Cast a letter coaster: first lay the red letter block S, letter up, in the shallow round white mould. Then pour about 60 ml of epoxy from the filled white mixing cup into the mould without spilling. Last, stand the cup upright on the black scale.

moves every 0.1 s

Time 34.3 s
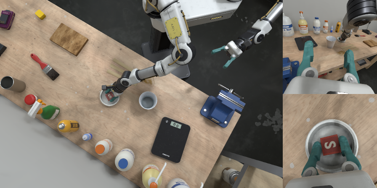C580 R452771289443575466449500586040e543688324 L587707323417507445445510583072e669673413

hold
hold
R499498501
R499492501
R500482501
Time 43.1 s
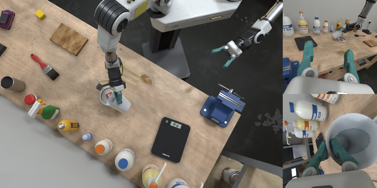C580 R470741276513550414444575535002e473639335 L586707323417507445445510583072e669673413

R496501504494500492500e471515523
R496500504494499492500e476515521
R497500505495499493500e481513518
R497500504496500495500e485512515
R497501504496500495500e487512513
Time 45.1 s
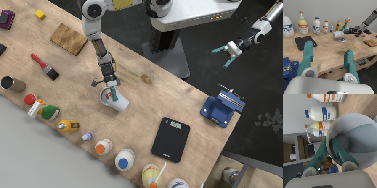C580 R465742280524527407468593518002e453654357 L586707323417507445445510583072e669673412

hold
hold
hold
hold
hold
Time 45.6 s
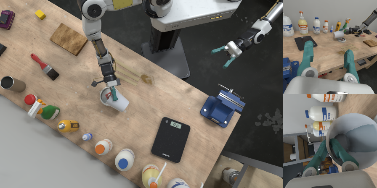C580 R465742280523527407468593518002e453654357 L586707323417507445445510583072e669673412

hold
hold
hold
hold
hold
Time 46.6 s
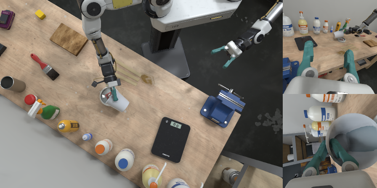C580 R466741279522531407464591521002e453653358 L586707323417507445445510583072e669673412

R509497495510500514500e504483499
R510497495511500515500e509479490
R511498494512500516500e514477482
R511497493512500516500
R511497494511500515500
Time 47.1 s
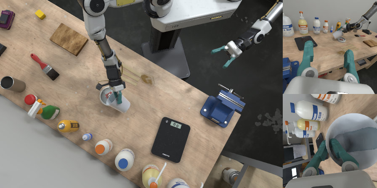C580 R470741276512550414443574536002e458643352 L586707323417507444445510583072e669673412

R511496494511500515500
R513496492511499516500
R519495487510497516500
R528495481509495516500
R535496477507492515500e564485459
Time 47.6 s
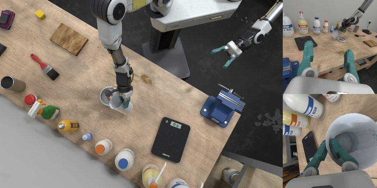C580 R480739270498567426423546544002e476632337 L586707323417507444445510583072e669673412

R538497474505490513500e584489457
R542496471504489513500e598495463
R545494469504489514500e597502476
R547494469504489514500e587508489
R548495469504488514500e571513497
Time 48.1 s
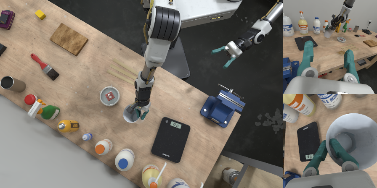C580 R501738256495572431407522530002e519630323 L587707323417507444445510583072e669673413

R547497470504487514500e558517501
R547499470504487514500e549520502
R547501470504487513500e540522502
R547503471503487512500e529523501
R548504471503486511500e517523498
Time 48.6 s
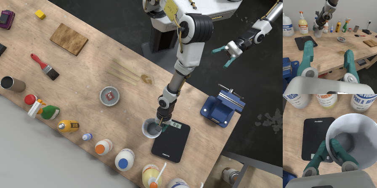C580 R526738240493576435400498509002e542640324 L587707323417507444445510583072e669673413

R548506471502485510500
R546508472501485508500
R544512472500485505500
R532519479500489503500
R516527488499494501500
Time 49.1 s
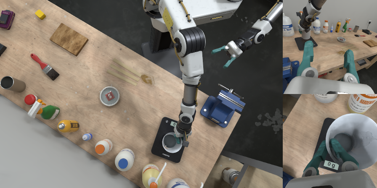C580 R549745227498577436402485485002e539653319 L587707323417507444445510583072e669673413

R505525496499497500500
R500517500
R498508502
hold
hold
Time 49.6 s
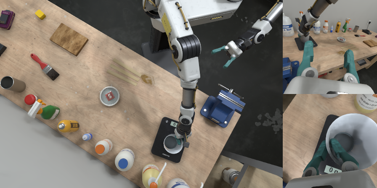C580 R551753226500576436403485482002e539662318 L587707323417507444445510583072e669673413

R499499501
hold
hold
hold
hold
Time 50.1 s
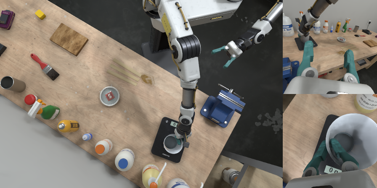C580 R551753226500577436403485482002e538662318 L587707323417507444445510583072e669673413

hold
hold
hold
hold
hold
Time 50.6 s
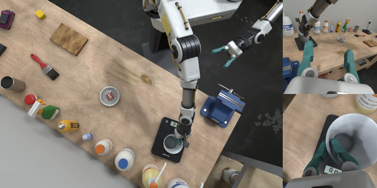C580 R551753226500577436403485482002e538662318 L587707323417507445445510583072e669673413

hold
hold
hold
hold
hold
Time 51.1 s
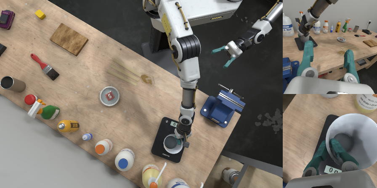C580 R551753226500577436403485482002e538662318 L587707323417507445445510583072e669673413

hold
R499499501500500500524
hold
hold
hold
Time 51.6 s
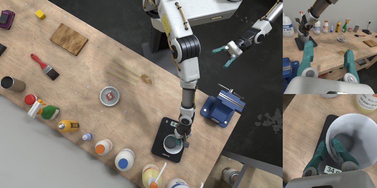C580 R550753226500577436403485482019e538662318 L587707323417507445445510583072e669673413

hold
hold
hold
R499493503
R499485504
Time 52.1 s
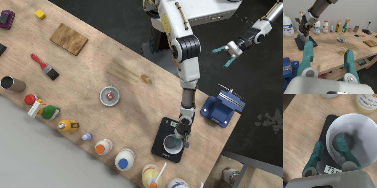C580 R551753226500577436403485482030e539661318 L587707323417507445445510583072e669673413

R499473509
R499461514
R501458524
R501463534500500500540
R500468539500500500540
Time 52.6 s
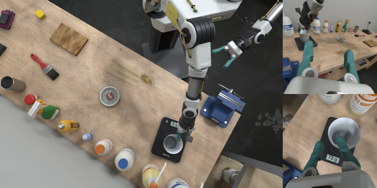C580 R551735235500576435403485482030e546641325 L587707323417507445445510583072e669673413

R499472539501501500540
R499479531501501500540
R499486521501500500526
R499493511
hold
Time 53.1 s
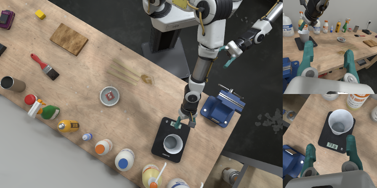C580 R551725248500577436403485482072e552629336 L587707323417507445445510583072e669673413

hold
hold
hold
hold
hold
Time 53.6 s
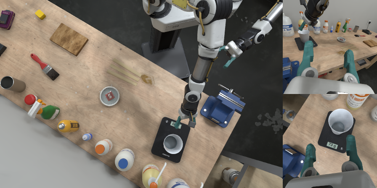C580 R551725248500577436403485482072e552629336 L587707323417507445445510583072e669673413

hold
hold
R498499501
hold
hold
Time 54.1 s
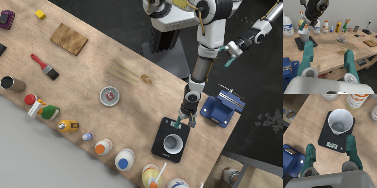C580 R551725248500577436403485482072e552629336 L587707323417507444445510583072e669673413

hold
hold
hold
hold
hold
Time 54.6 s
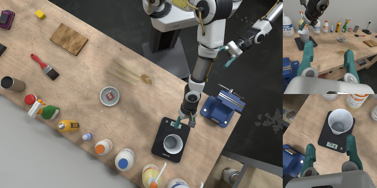C580 R550725248500577436403485482072e552629336 L587707323417507445445510583072e669673413

hold
hold
hold
hold
hold
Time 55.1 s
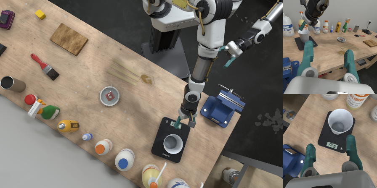C580 R550725248500577436403485482072e552629336 L587707323417507445445510583072e669673413

hold
hold
hold
hold
hold
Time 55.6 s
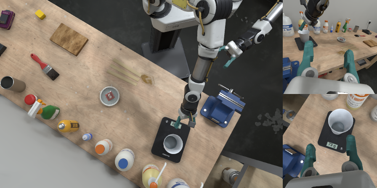C580 R550725248500577436403485482072e552629336 L587707323417507445445510583072e669673413

done
